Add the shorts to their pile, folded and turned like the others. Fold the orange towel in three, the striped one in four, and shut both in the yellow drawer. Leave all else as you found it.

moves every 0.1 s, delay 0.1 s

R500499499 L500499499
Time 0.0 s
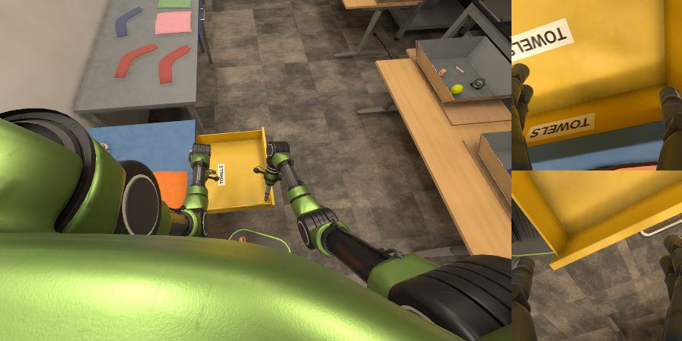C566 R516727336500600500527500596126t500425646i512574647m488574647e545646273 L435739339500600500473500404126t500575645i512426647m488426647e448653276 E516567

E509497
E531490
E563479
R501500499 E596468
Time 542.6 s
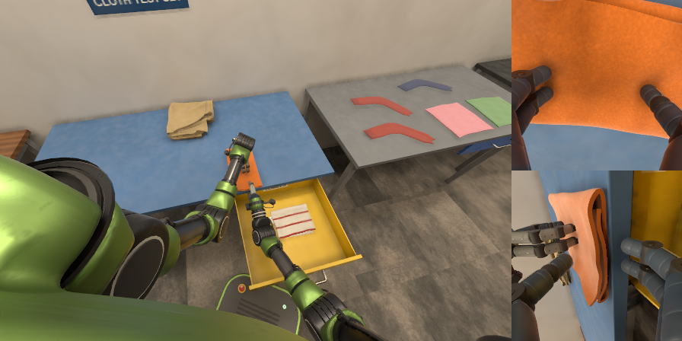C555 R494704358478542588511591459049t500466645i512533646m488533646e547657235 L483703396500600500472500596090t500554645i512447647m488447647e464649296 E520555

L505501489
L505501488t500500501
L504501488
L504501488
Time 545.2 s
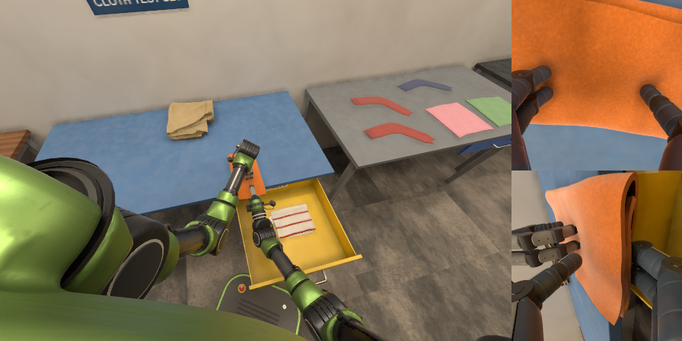C555 R495706357478542588510591459028t500477645i512523646m488522646e547657235 L487703387500600500472500596090t500554646i512447647m488447647e464652289 E520555

R500503498t500504500i500492500m500496500 L500502498
R500503498t500504500i500496500m500496500
R500503497t500504500i500496500m500492500 Lt500500499m500498500
R501502497t500504500i500496500m500496500
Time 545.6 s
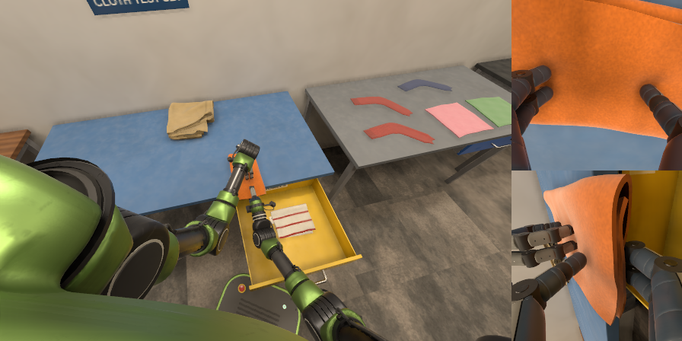C555 R495708357478542588511591459018t500482645i512517646m488517646e547657236 L487703387500600500472500596090t500554646i512447647m488447647e464652289 E520555

R501502497t500504500m500496500
R501502498t500504500i500496500m500495500
R501503498t500504500i500496500
Rt500505500i500496500m500495500
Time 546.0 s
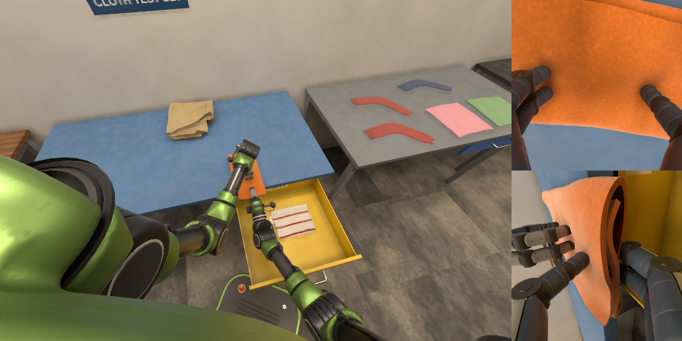C555 R495708356478542588511591459011t500484646i512513646m488512647e547657236 L487703387500600500472500596090t500554645i512447647m488447647e464652289 E520555

Rt500506500i500495500m500495500
Rt500501499i500495500m500495500
Ri500495500m500494500
Ri500494500m500493500
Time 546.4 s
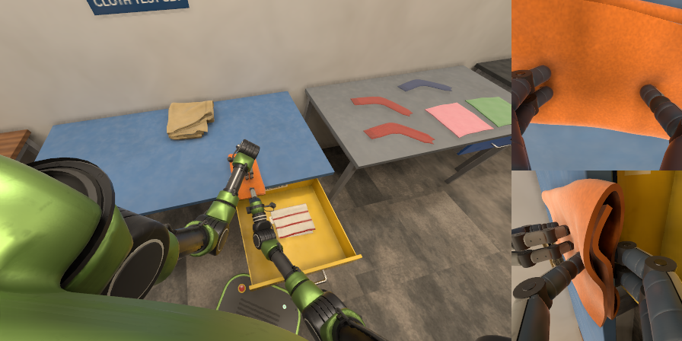C555 R495709356478542588511591459009t500483646i512509647m488509647e547657236 L487703387500600500472500596090t500554645i512447647m488447647e464652289 E520555

R500500499i500494499m500493499 Lt500500501
Rt500502499i500494499m500493499
Ri500493499
Ri500496499m500497499
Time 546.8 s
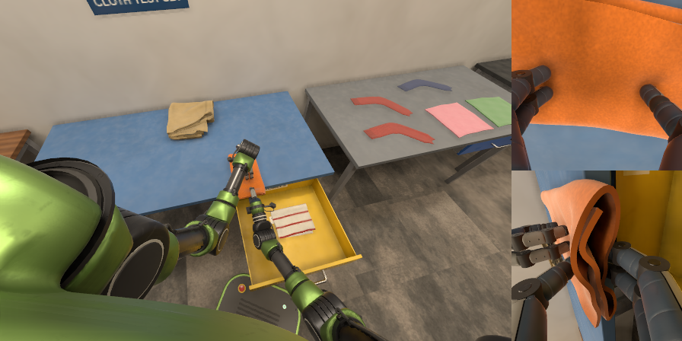C555 R495709356478542588511591459007t500480646i512505647m488504648e547657236 L487703387500600500472500596090t500554646i512447647m488447647e464652289 E520555

Rt500517494i500490495m500489494 Li500499500
Rt500528487i500482490m500480489
Rt500534481i500477486m500475485
hold
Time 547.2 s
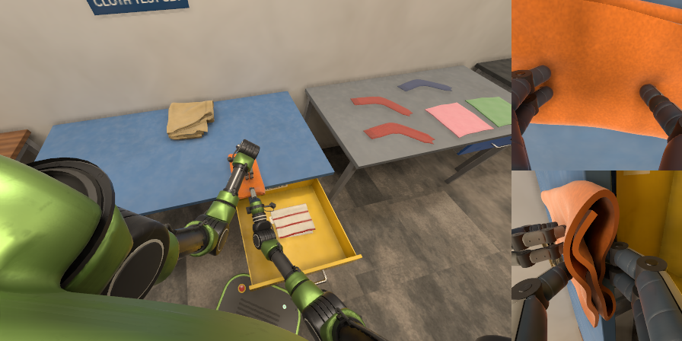C555 R495709356478542588510591459003t500482646i512503646m488502646e546657236 L487703387500600500472500596090t500554646i512447647m488447647e464652289 E520555

Rm500477486 Lt500500499
hold
L500501499t500501499
L500498499
L500496499
L500493500
R501500498 L499492500
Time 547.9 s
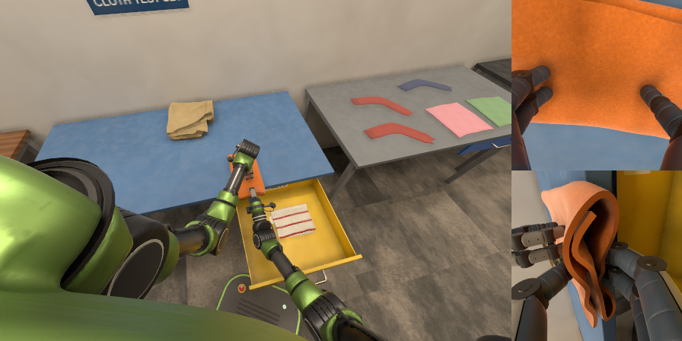C555 R495709356478542588511591459002t500483646i512503646m488501646e546657236 L487703387500600500472500596091t500554645i512446647m488446647e464652289 E520555

R501499496 L499491501i500501500
R502499493499500500500 L499492502t500500501m500501500
R502498491 L499492503
R503498489499500500500 L499493505
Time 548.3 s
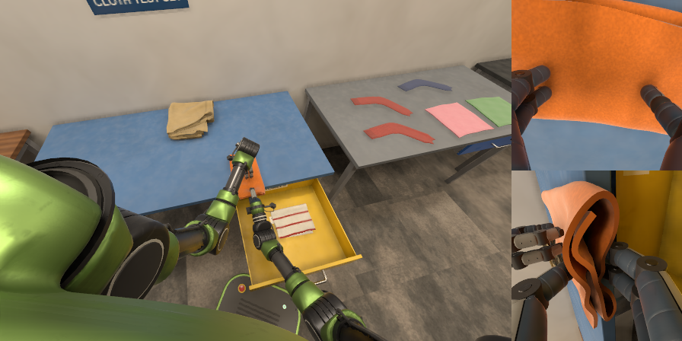C555 R495708355478543588510590459002t500483645i512503646m488501646e547657234 L487700388500600500472500596092t500555645i512446647m488446647e464652289 E520555

R503499488498500500500 L499494506500501500500
R503498488 L498495507
R503497488498500500500 L497495509
R503497487 L497495510500501500500
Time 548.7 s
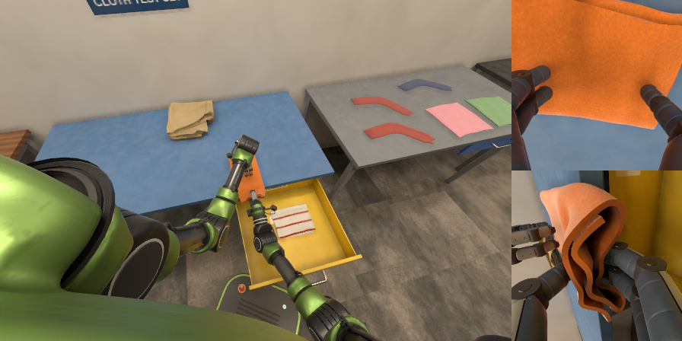C555 R496708351478544587511590457002t500483645i512503646m488501646e550658230 L486699390500600500473500596091t500554646i512447647m488446647e464651291 E520555

R503497487499500500500 L497496511500502500500
R503498486499500499500 L497497511
R503498486498500499500 L497498512
R503499485 L497499512500501500500
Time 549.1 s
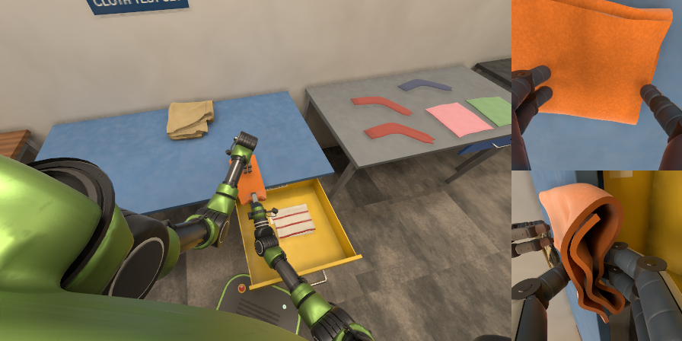C555 R497708347478546586511589455002t500483645i512503646m488501646e552658226 L485698394500600500474500597091t500554646i512447647m488446647e465649295 E520555

R504499485498500500500 L497500512
R504499486498500500500 L497500513
R504499487497500499500 L496500513
R503499487 L496502512
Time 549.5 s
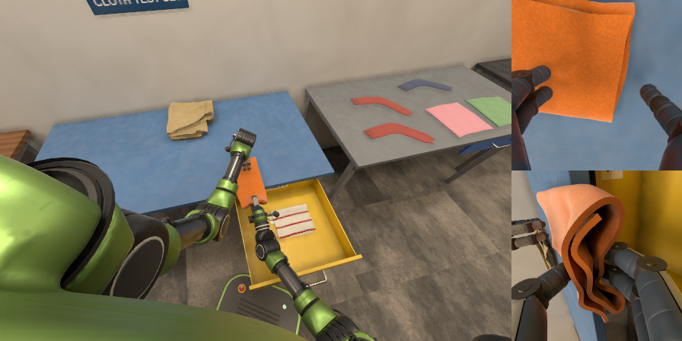C555 R498708343478548585512587453002t500483645i512503646m488501646e555659221 L484698398500600500475500597091t500554646i512447647m488446647e465647299 E520555

R503499488498500499500 L497502511
R502500488498500500500 L498503509
R502499489498500500500 L498503507
R502499490498500500500 L499504505
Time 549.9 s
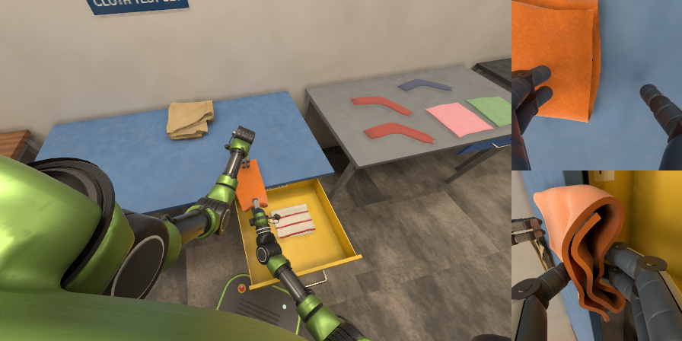C555 R499708339479551583512586451002t500483645i512503646m488501646e557659218 L483699402500600500475500597091t500554646i512447647m488446647e465646302 E520555

R502499491 L499505503
R502499493499500500500 L499507502
L499508501
L500508500
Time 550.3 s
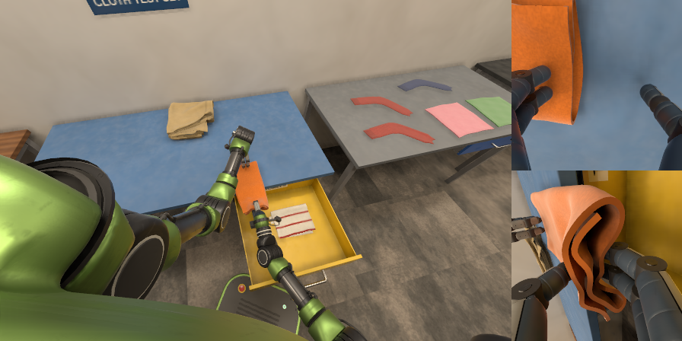C555 R499708337479552583513585449002t500483645i512503646m488501646e558659216 L483701404500600500475500597091t500554646i512447647m488446647e465645303 E520555

L500507500
L500506499
L500504499
R500500499 Lm500501500
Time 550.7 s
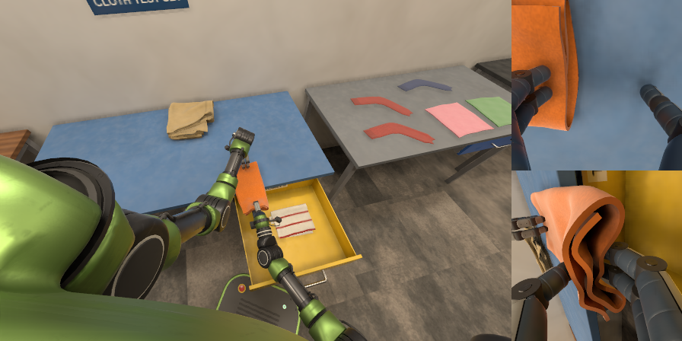C555 R500708337479553582513585449002t500483645i512503646m488501646e558659216 L482703404500600500475500597091t500554646i512446646m488446646e465645303 E520555

hold
Li500501500m500502500
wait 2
R501499497499500499500 L501501496501500501500i500502501
R501500494498500499500 L502500494502501501500m500502501
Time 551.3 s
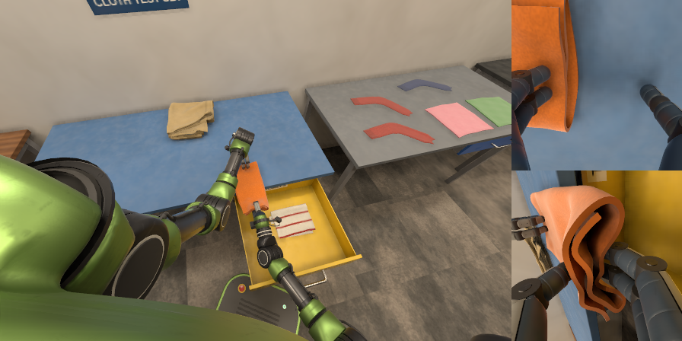C555 R500708337479553582513585449002t500483645i512503646m488501646e558659216 L483704404500600499475501597091t500554646i512446646m488446646e465645304 E520555

R501500491497500499500 L502500491
R502501490497500499500 L502501489
R502501490497500499500 L503501487
R503503489497500499500 L503501486
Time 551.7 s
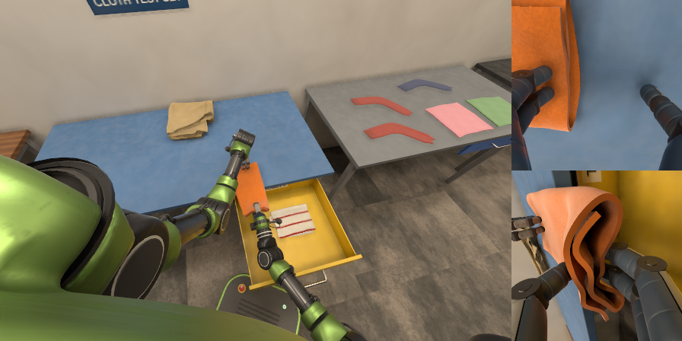C555 R500708334480556580514583446002t500483645i512503646m488501646e560659214 L483703401500600500476500597089t500554646i512448647m488448647e465646301 E520555

R503503488496500499500 L504502486i500499500
R503504487496500499500 L504502485m500499500
R503504487496500499500 L504502484
R503505487496500499500 L504502483
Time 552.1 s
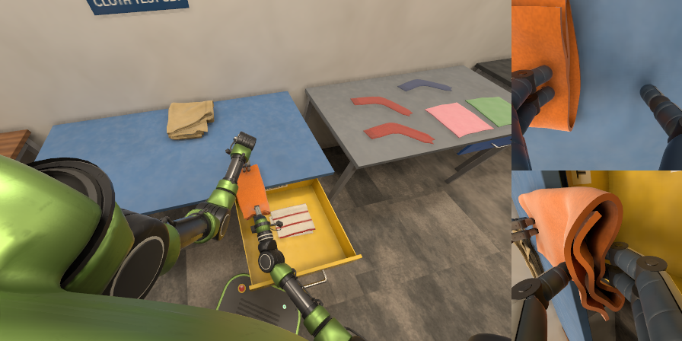C555 R501710330481559578515580442002t500483645i512503646m488502646e562658212 L484703397500600500476499597090t500554646i512448647m488448647e465648297 E520555

R503506486496500499500 L504502483m500499500
R503507486495500499500t500531483 L504502483i500499500m500498500
R503508486495500499500 L504502482
R504508486495500499500 L504502482i500498500
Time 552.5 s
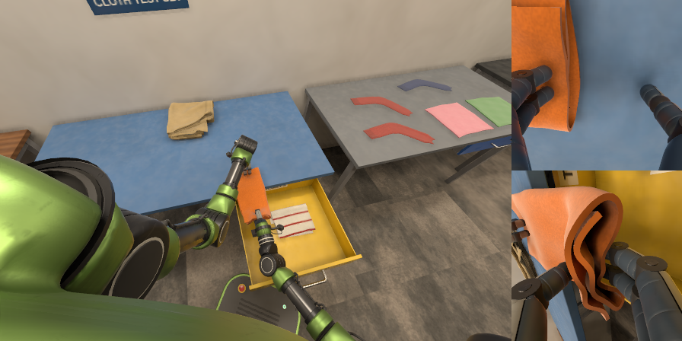C555 R502712326481564575516577438002t500483645i512503646m488502646e564658209 L486703393500600500476499597090t500554646i512448647m488448647e464650293 E520555

R504509486495500499500 L504502481
R503509486495500499500 L504502481
R503510486495500499500 L504502481
R503511486495500499500 L504502481
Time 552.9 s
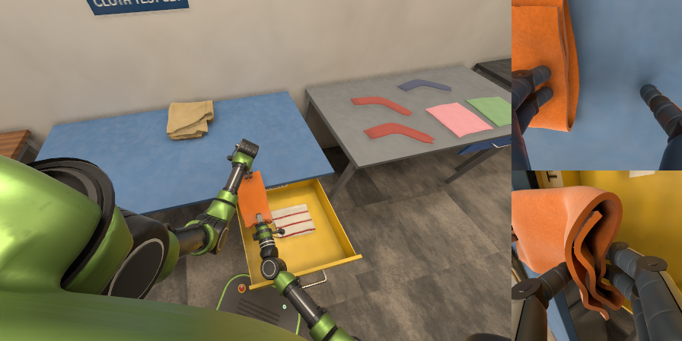C555 R503715322482568571517573434002t500483645i512503646m488502646e565658208 L487703387500600500476499597091t500554646i512447647m488447647e464652288 E520555

R503511487495500499500 L504502482
R503511487495500499500 L504502482m500498500
R503511488496500499500 L504502482
R503512488496500498500 L504502482
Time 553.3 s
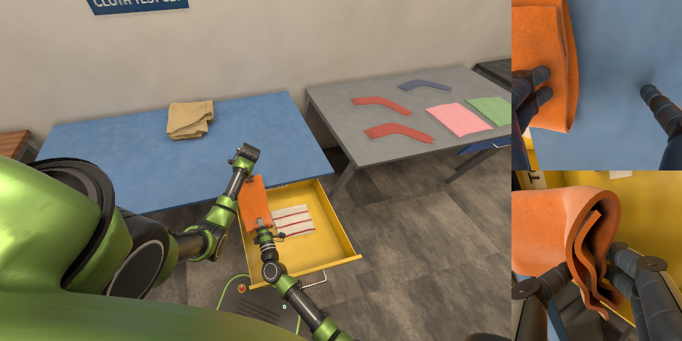C555 R504719318483572567518570430002t500484645i512503646m488502647e567657206 L488703382500600500476499597091t500554646i512446647m488447647e463654284 E520555

R503512488495500499500 L503502482m500499500
R503512488495500499500 L504501482i500500499
R502510489495500499500 L504495482
R502509489495500499500 L504487482
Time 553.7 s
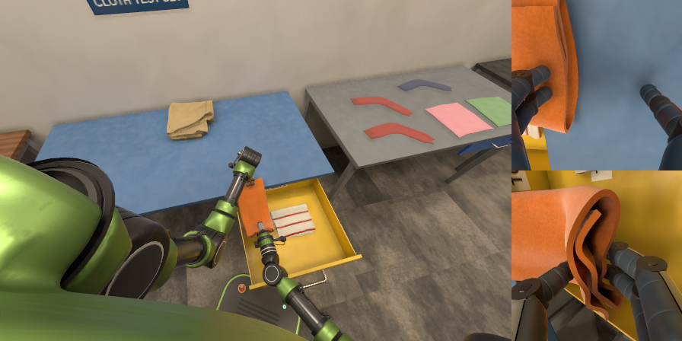C555 R505723314484575564518566427002t500484645i512503646m488502647e568657205 L489703377500600500476500597091t500554646i512446646m488446646e462655280 E520555

R502507489495500499500 L501480484501499500500
R503506488495500499500 L498476485500498500500
R503506488496500498500 L493475485500497500500i500501501m500501500
R503506488496500498500 L489476486500497500500
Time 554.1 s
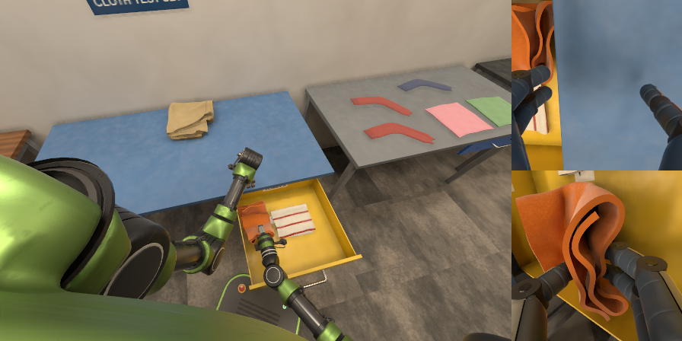C555 R506725310485579559519561423002t500484645i512503646m488502647e569657204 L489696372500600501474499597091t500554646i512446646m488446647e461656276 E520555

R503506488495500499500 L486478485500497500500
R503505487495500499500 L484479485500497500500
R503505487495500499500 L484480485500497501500
R502505487496500499500 L485482485501496501500
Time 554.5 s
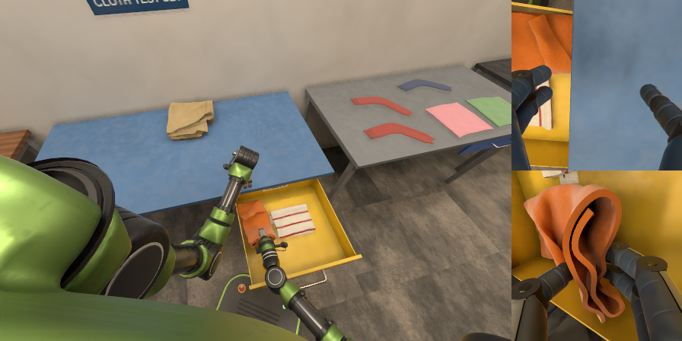C555 R507728306486582555520557420002t500484645i512504646m488502647e571656203 L485689368500600501471499596091t500554646i512447647m488446647e459657273 E520555

R503505487496500499500 L485483485501496501500
R503505487496500499500 L485483484502496501500
L485483484502496501500
R501502494 L484484483502496501500
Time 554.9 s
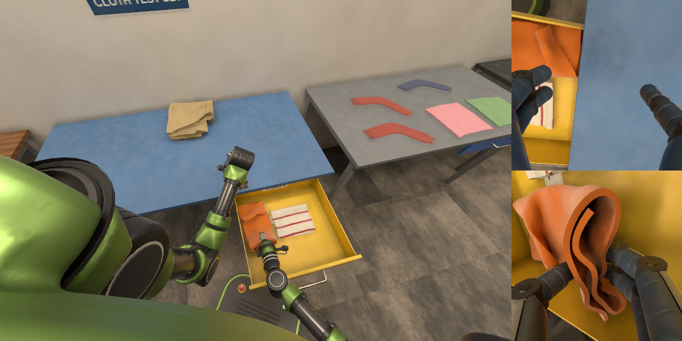C555 R508729303487585552521553418002t500484645i512504646m488502647e572656202 L480684363499600503467497594091t500554646i512447647m488446647e457658268 E520555

L484485484502495501500
L483486483502495501500
L483486483502495501500
L482486483502496501500
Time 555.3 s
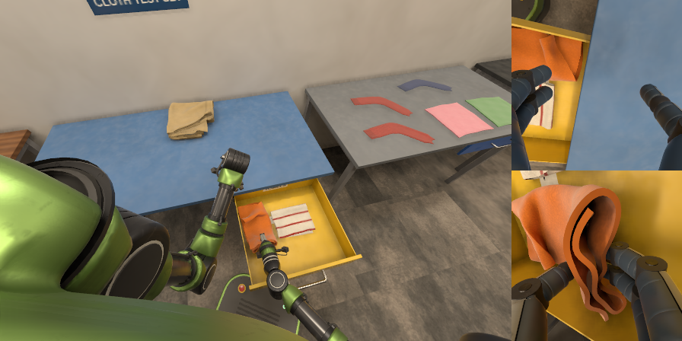C555 R508730302487585551521553418002t500484645i512504646m488502647e573656202 L474679358497600506462494592091t500554646i512447647m488446647e455658264 E520555

L482486483502496501500
L482487483502496501500
L482489482502496501500
L481490482502496501500
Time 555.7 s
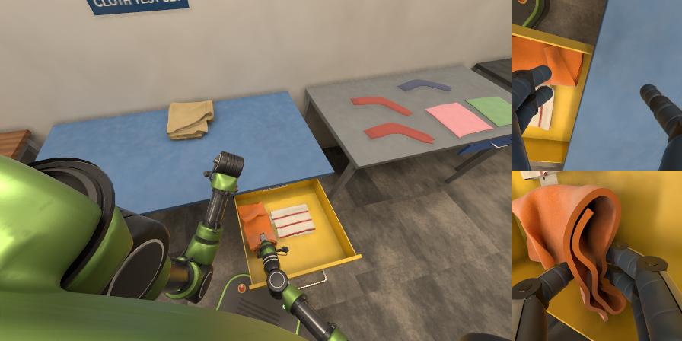C555 R508730302487585551521553418002t500484645i512504646m488502647e573656202 L469675353496600508458491590091t500554646i512447647m488446647e453659259 E520555

L480491482502496501500
L480491482502496501500
L485493486
L491496491501498501500
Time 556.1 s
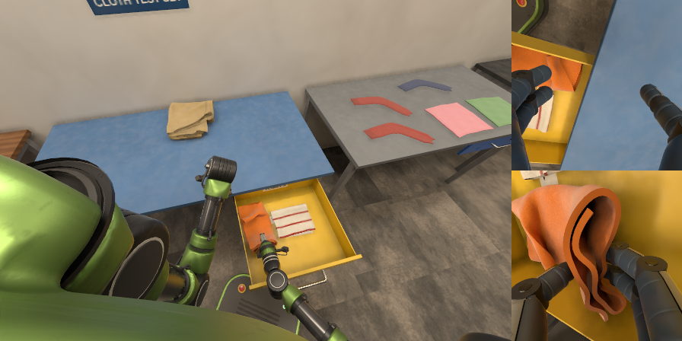C555 R508730302487585551521553418002t500484645i512504646m488502647e573656202 L463673347495599510454489588091t500554646i512447647m488446647e452659253 E520555

hold
hold
hold
L504501499500499500500t500498500i500502500m500503500
R500499498 L508502498t500497500i500503500m500504500
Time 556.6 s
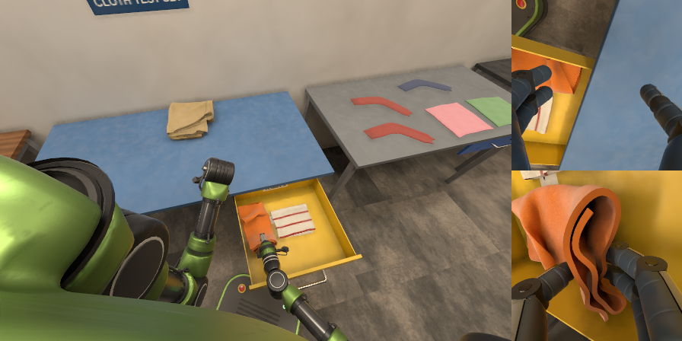C555 R508730302487585551521553418002t500484645i512504646m488502647e573656202 L462672346494599510453488588091t500554646i512447647m488446647e451659252 E520555

R501500497499500500500 L512503496500498501500t500485500i500512500m500512500
R501500496 L514503496500498501500t500496500i500505500m500505500
R501500495498500499500 L515504495500497501500t500496500i500504500m500504500
R501500495 L516505495t500493499i500506500m500507500
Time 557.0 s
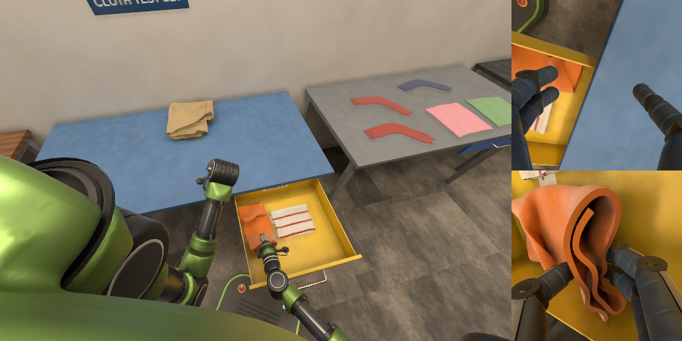C555 R509730302487585550521552417002t500484645i512504646m488502647e573656201 L465673346493599510452488587074t500546646i512455647m488455647e451659252 E520555

R501500495498501499500 L517506495500497501500t500482498i500514499m500515499
R501500495 L517507495500497501500t500496500i500505500m500505500
R501500495498500500500 L518508495500497501500t500495500i500506500m500505500
R501500495498500500500 L518509494499497501500t500504500i500499500m500499500
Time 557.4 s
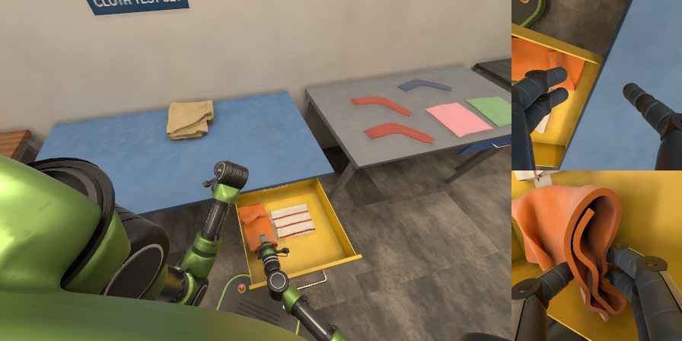C555 R509730300488586549521550416002t500484645i512504646m488502647e574655201 L471676344492599510449487585056t500536645i512463646m488464646e451659253 E520555

R501500495 L518510494499496501500t500501500
R501500495498500500500 L518510494500496501500t500499500i500501500
R501500495 L517512494500496501500t500494500i500504500m500504500
R501500496499500499500 L517512494500496501500t500497500i500503500m500503500
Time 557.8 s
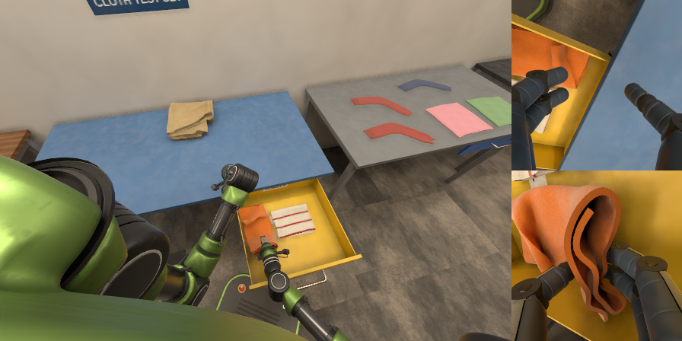C555 R509730299488587547521548415002t500484645i512504646m488502647e574655201 L477679343490599509446487583056t500537645i512464646m488464646e452659254 E520555

R501500496499500499500 L516513494500496501500t500494499i500505500m500505500
R501500496 L515514493500496502500t500485496i500512498m500512498
R501500497499500500500 L514515493500496502500t500499500i500501500m500501500
L514516493500496501500t500492499i500507499m500507499
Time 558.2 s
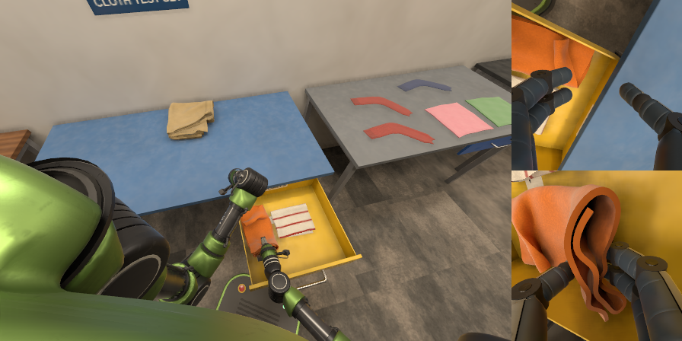C555 R510730298489588546522547415002t500484645i512504646m488502647e575655200 L482683341488599508442486580038t500526644i512472646m488472646e452659255 E520555

L514517493500496501500t500503502i500501501m500501501
L513519492500495501500t500494500i500505500m500505500
L513520492500495501500t500500501i500501501m500501501
L513521492500496501500t500497500i500503500m500502500
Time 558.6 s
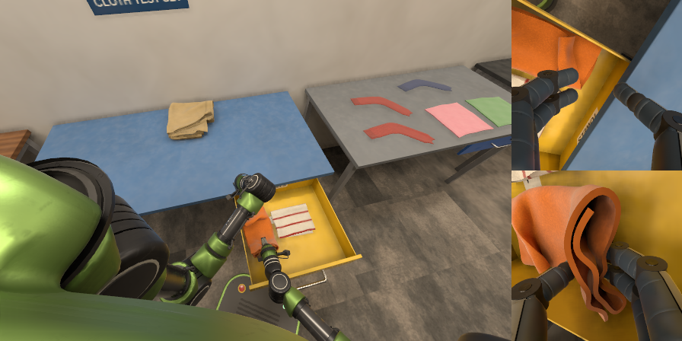C555 R510730297489588545521547414002t500484645i512504646m488502647e575655200 L486689339486599508438485577033t500525645i512474646m488474646e453659256 E520555

L512522493500496501500t500488496i500510497m500510497
L510523493500496501500t500497500i500505500m500504500
L508523494500495501500t500498501i500503501m500503501
L507523495500496501500t500501503i500501502m500501502
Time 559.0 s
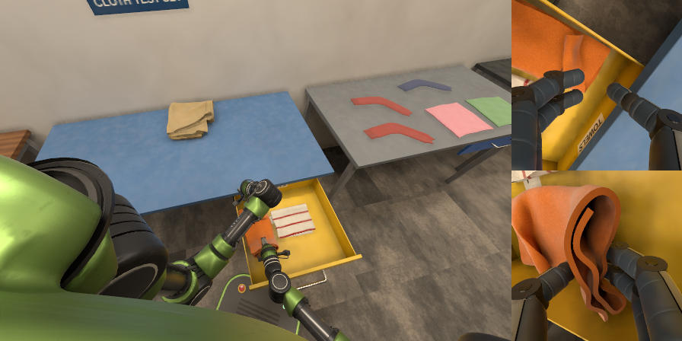C555 R510730297489588545521547414002t500484645i512504646m488502647e575655200 L490697337484598507435484574021t500518643i512481645m488480645e453659257 E520555

L505523496500496501500t500498502i500503501m500503501
L503523497500496501500t500496500i500505500m500504500
L502523498t500496500i500506500m500505500
L501523499t500494500i500506500m500505500
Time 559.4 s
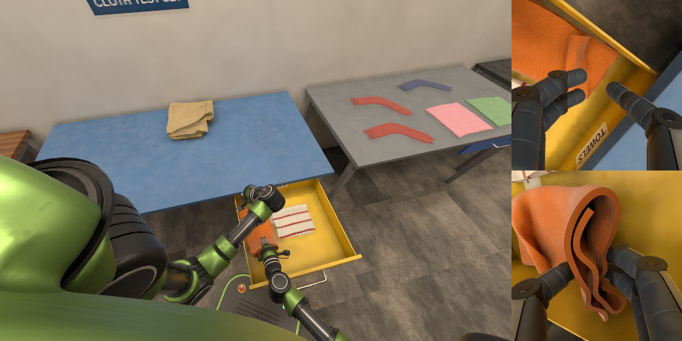C555 R510730297489588545521547414002t500484645i512504646m488502647e575655200 L492704336482598506432483571017t500517646i512483647m488482647e454659258 E520555

L500522499i500505500m500505500
L500522499t500495500i500506500m500505500
L500522499t500494500i500506500m500505500
L500521499t500494500i500506500m500505500
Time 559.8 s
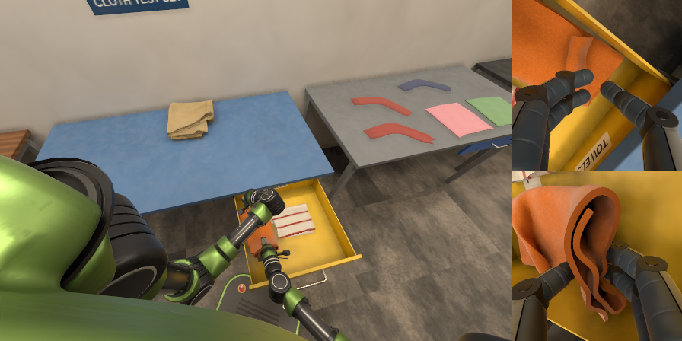C555 R510730297489588545521547414002t500484645i512504646m488502647e575655200 L492712336482598506431483570005t500511646i512490647m488488647e454659258 E520555

L500520500t500495500i500505500m500505500
L499519500m500505500
L499519499t500497499i500503499m500502499
L499518499t500488494i500510495m500509496
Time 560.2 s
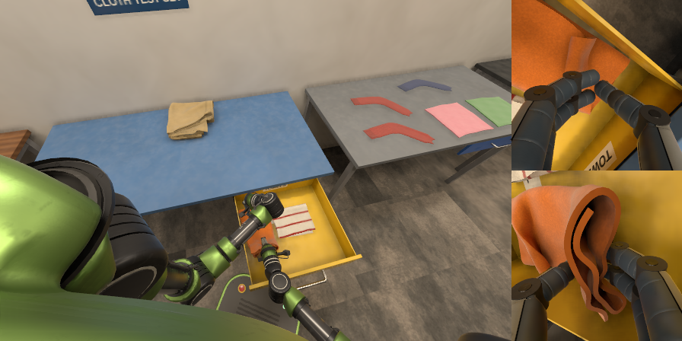C555 R510730297489588545521547414002t500484645i512504646m488502647e575655200 L492719336482598506431483571000t500506646i512495647m488493647e455659258 E520555

L500516499t500482489i500515492m500513493
L500514499t500476484i500520489m500518490
L500509499t500484491i500515493m500512494
Lt500491495i500509496m500506497
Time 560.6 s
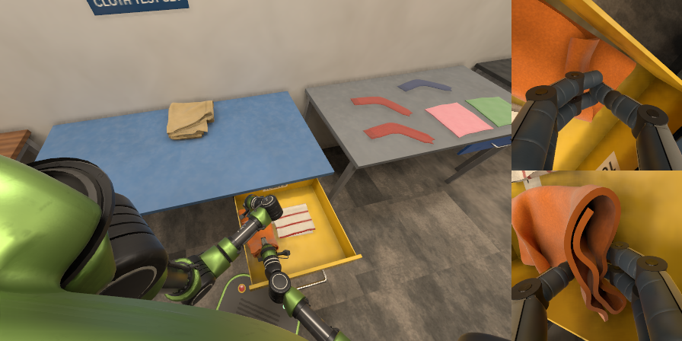C555 R510730297489588545521547414002t500484645i512504646m488502647e575655200 L492724336482598506431483571000t500500642i512498645m488497644e455659259 E520555

Lt500499500i500503499m500501500
Lt500503501i500499500m500498501
Lm500498501
hold
L499501500
L498503500501501500500
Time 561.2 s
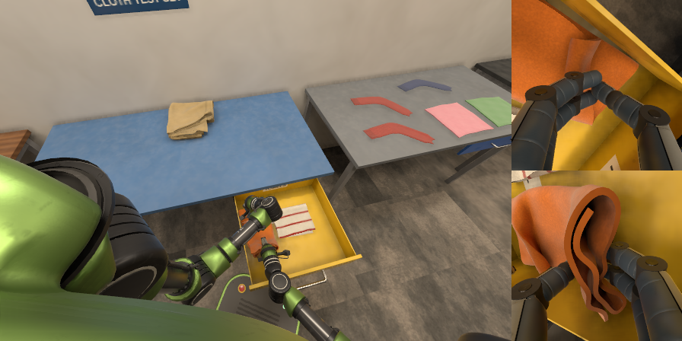C555 R510730297489588545521547414002t500484645i512504646m488502647e575655200 L492725336482598506431483571000t500503644i512496646m488495646e455659259 E520555

L498505501502501499500
L498506500
L499507500
L500507499
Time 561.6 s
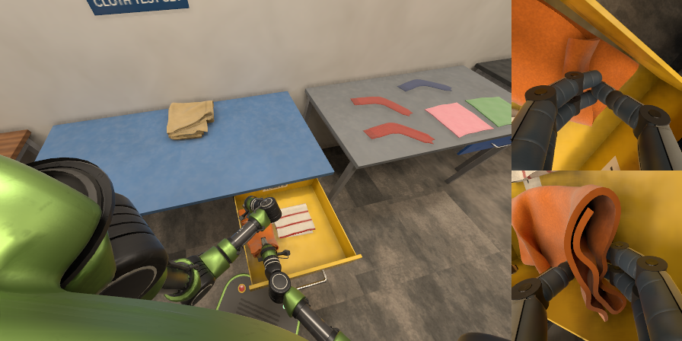C555 R510730297489588545521547414002t500484645i512504646m488502647e575655200 L491727336483598508432483571000t500503644i512496646m488495646e454659258 E520555

L501507499t500501500
L501507499i500499500m500501500
L501507499
L500507498
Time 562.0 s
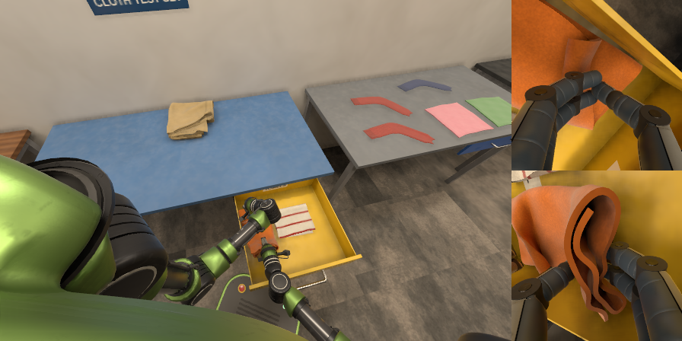C555 R510730297489588545521547414002t500484645i512504646m488502647e575655200 L492729336483598508432482571000t500504644i512496646m488495646e455659259 E520555

L500507498
L500507498
L501507499
L501507499
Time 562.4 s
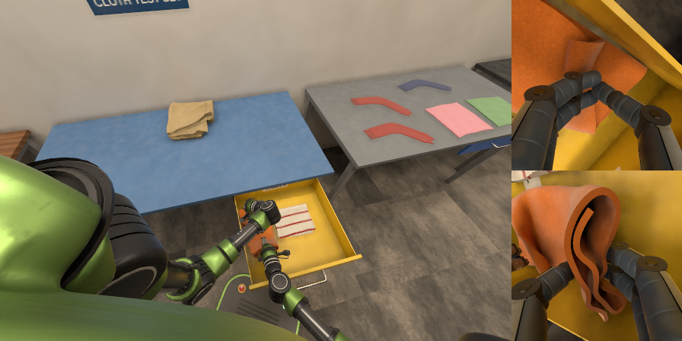C555 R510730297489588545521547414002t500484645i512504646m488502647e575655200 L492732336483598508432482571000t500504644i512496646m488495646e455659259 E520555

L501507499
L500507499t500499500i500501500
L500506499t500490496i500508497m500507497
L500505499t500480488i500517491m500516492
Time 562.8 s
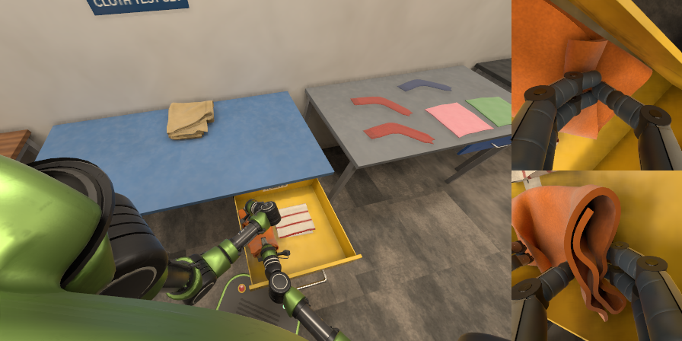C555 R510730297489588545521547414002t500484645i512504646m488502647e575655200 L492734336483598508432482571000t500504643i512496646m488495646e456659260 E520555

L500505499t500474482i500522487m500521488
L499504499t500476483
L499504500t500478485
L500503500i500519489m500517490
